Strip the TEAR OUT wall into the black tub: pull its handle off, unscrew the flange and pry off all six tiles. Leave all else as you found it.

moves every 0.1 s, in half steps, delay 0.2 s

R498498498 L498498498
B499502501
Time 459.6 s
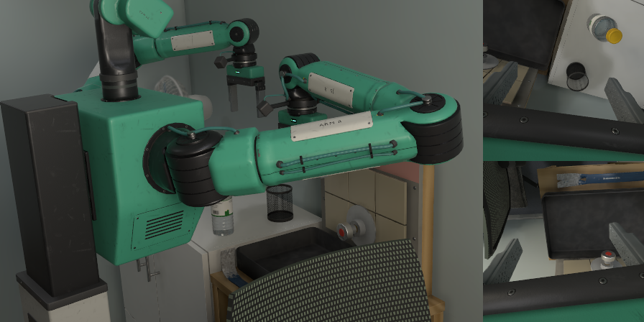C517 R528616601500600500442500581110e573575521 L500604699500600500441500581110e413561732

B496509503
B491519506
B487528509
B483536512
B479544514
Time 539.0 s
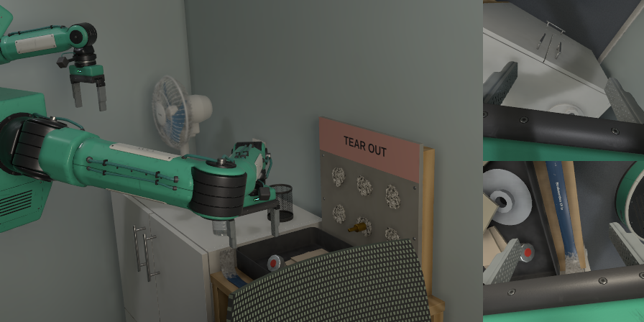C517 R499671637500600500412500453110e482605546 L382604751500600500426500567110e290561766

hold
hold
hold
hold
hold
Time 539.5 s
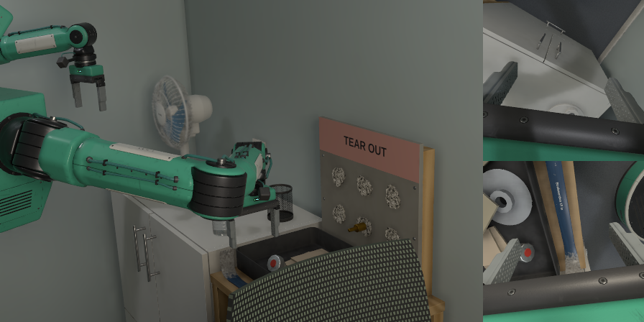C517 R499671637500600500412500453110e482605546 L382604751500600500426500567110e290561766

done
